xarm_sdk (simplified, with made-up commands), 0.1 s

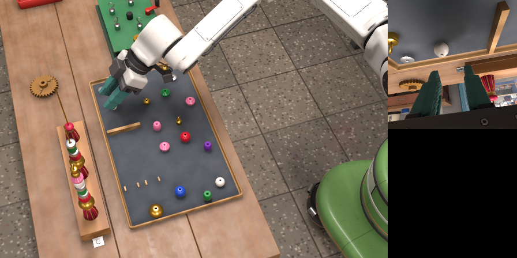R 813 -439 62, 63 -11 -77, 17 99 0, 35. Base. Camera 996 369 1095, -26 -50 -83, -89 46 0
arm.set_servo_cartesian([813.3, -438.9, 62.0, 180.0, 40.1, 170.2])
arm.set_gripper_position(318)
base.move(0.0, 0.0, 0.0)

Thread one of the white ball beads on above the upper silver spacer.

arm.set_servo_cartesian([808.2, -448.5, 55.6, 180.1, 40.1, 170.3])
base.move(-0.1, 0.0, 0.0)
